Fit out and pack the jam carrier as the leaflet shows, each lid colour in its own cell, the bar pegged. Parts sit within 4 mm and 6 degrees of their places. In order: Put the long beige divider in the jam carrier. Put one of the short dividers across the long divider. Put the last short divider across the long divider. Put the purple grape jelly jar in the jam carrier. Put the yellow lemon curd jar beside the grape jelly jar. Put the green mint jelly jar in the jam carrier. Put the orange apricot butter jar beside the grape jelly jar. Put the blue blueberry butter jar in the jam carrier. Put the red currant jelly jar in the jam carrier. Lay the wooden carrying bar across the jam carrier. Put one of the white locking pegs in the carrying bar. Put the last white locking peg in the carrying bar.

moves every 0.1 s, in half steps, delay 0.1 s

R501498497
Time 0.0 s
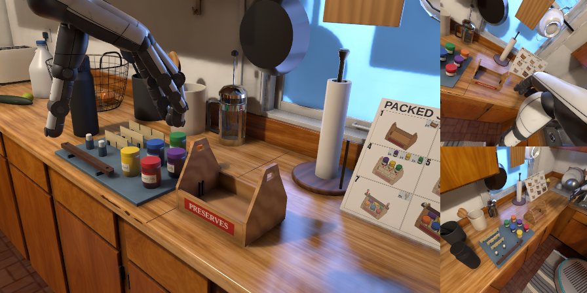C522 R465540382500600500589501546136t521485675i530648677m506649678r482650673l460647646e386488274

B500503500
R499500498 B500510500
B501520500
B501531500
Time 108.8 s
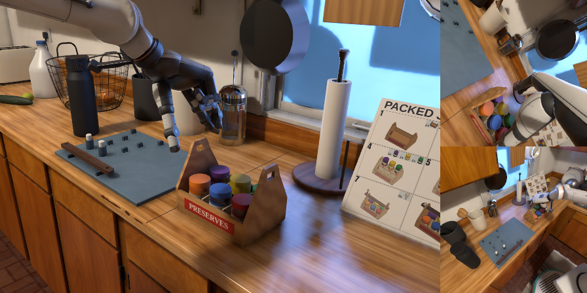C522 R489571449535592481547500588136t521484675i533648677m509649678r486558594l470555584e366489380

R471462517501502502500t500512502i501489501m500488500
R446468535501504502500t500515501i500489500m500489500
R426490550501506502500t500511500m500490500
R415498560501506502500t500508499i500494499m500488500
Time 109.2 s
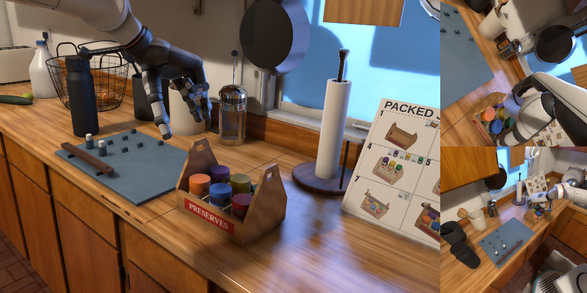C522 R480565455533592481549500587116t522498677i534635679m509637678r486558594l470555584e362489379

R411498561502504504500t500510500i500489500m500488500
R410498559502504504500t500512500i500488500m500488500
R412500559502506504500t500512500i500489500m500488500
R413498560502506505500t500510500i500489500m500488500
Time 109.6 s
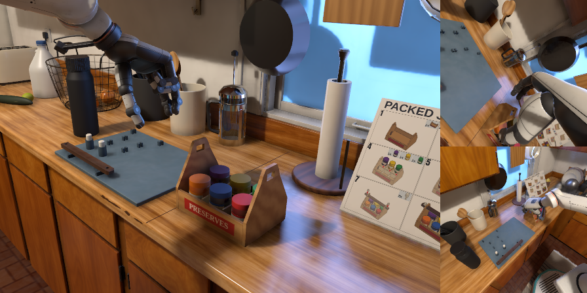C522 R462565469532593481553500585090t522511677i533623678m509621678r486558594l470555584e356488378

R411500561502506505500t500509500i500488500m500488500
R412500559502506505500t500510500i500488500m500488500
R412500559502504505500t500509500i500488500m500488500
R415498560502504504500t500509500i500488500m500488500
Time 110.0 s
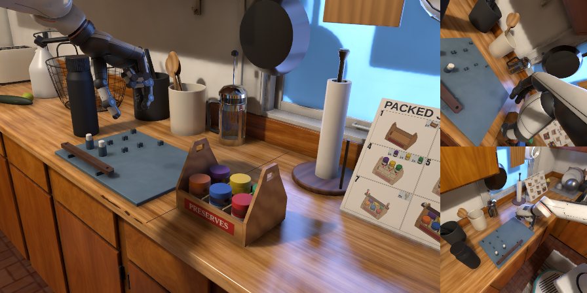C522 R442566482528594480557500582063t522523677i533608678m509605678r486558594l470555584e354488378

R415498560502506504500t500510500i500487500m500494500
R413500560502506505500t500510500i500494500m500494500
R412498559502504505500t500505500i500499500m500499500
R414500558502504504500t500508498i500495499m500493498r500500499l500500499
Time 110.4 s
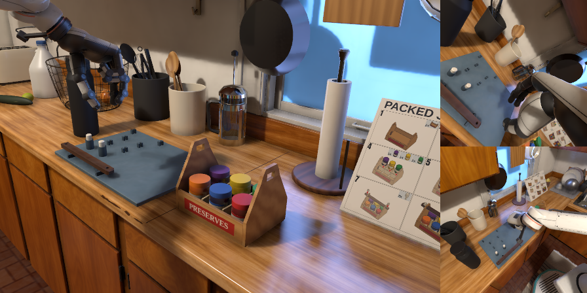C522 R423566496526595480560500580040t522534677i533596678m509596678r486558594l470555584e354488383

R412498559502506504500t500501500i500497500m500498500r500499500l501500500
R412502559502506505500t500503500m500498500
R415504560504504505500t501514497i499494498m500494498r500500497l500501498
R417516559502504504500t500501500i500501500m500501500r499500500l500500501
